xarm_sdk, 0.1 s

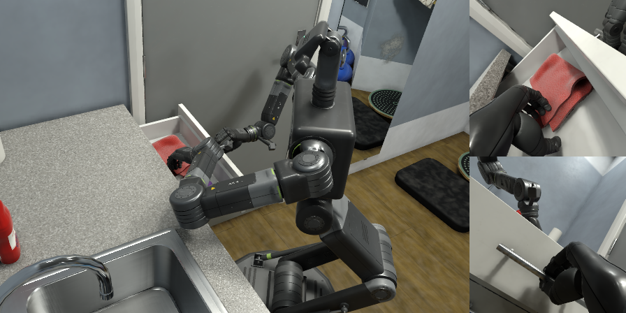R 326 -215 793, 64 51 -58, 45 36 82, 0, tips 15 38 123, 20 46 123, 4 44 121, -12 46 121, -28 53 110. L 430 -88 788, 17 -1 -98, -72 68 -13, 47, tips 14 -16 124, 21 -77 125, 4 -77 125, -13 -78 122, -28 -80 110. Base. Camera 189 1159 1920, 4 -77 -64, -99 -13 9
right.set_servo_cartesian([326.4, -214.9, 792.9, 125.1, 0.2, 129.0])
right.set_gripper_position(0)
right.move_thumb(15.0, 38.3, 123.0)
right.move_index(20.3, 46.1, 122.9)
right.move_middle(4.3, 44.3, 121.2)
right.move_ring(-12.1, 45.6, 120.9)
right.move_little(-28.2, 52.6, 109.9)
left.set_servo_cartesian([429.9, -87.9, 787.5, -172.3, 6.3, -132.4])
left.set_gripper_position(412)
left.move_thumb(14.4, -15.6, 124.2)
left.move_index(20.7, -77.1, 125.3)
left.move_middle(3.9, -77.2, 125.2)
left.move_ring(-12.7, -77.6, 121.9)
left.move_little(-27.7, -79.9, 109.5)
base.move(0.0, 0.0, 0.0)

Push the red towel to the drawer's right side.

right.set_servo_cartesian([326.5, -216.3, 799.6, 125.0, 0.0, 128.7])
right.move_thumb(21.4, 77.9, 99.8)
right.move_index(18.8, 30.0, 113.1)
right.move_middle(4.9, 42.7, 119.4)
right.move_ring(-11.4, 43.7, 119.7)
right.move_little(-26.4, 48.1, 108.1)
left.set_servo_cartesian([428.0, -87.3, 776.7, -172.5, 6.2, -132.5])
left.set_gripper_position(394)
left.move_thumb(15.0, -18.7, 124.2)
left.move_index(20.7, -74.7, 125.3)
left.move_middle(3.9, -74.8, 125.2)
left.move_ring(-12.7, -75.1, 121.9)
left.move_little(-27.7, -78.0, 109.5)
base.move(-0.2, -0.1, 0.0)
